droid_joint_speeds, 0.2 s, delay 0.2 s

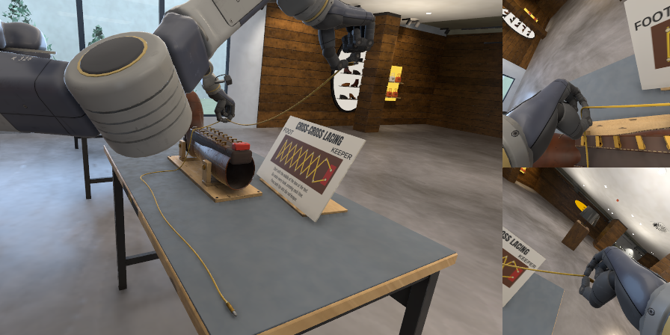R joints 31 97 -55 66 58 -62 20, 716 -164 411, 49 11 -87, 85 19 50, 0, tips 18 38 106, 19 53 108, 7 45 63, -10 43 56, -22 42 51. L joints 53 91 -76 53 62 -70 33, 646 494 186, 0 0 -100, -85 -53 0, 0, tips 17 -40 106, 20 -49 107, 6 -45 63, -10 -43 56, -22 -42 51. Torso joints 514. Base. Camera 338 -706 391, 33 90 -29, 95 -32 8

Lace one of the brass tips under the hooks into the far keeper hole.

[0.00, 0.00, 0.00, 0.00, 0.00, 0.00, 0.00, 1.00, 0.000, 0.000, 0.000, 0.000, 0.000, 0.000, 0.000, 0.000, 0.000, 0.000, 0.000, 0.000, 0.000, 0.000, 0.000, 0.00, 0.00, 0.00, 0.00, 0.00, 0.00, 0.00, 1.00, 0.000, 0.000, 0.000, 0.000, 0.000, 0.000, 0.000, 0.000, 0.000, 0.000, 0.000, 0.000, 0.000, 0.000, 0.000, 0.000, 0.000, 0.000, 0.00]
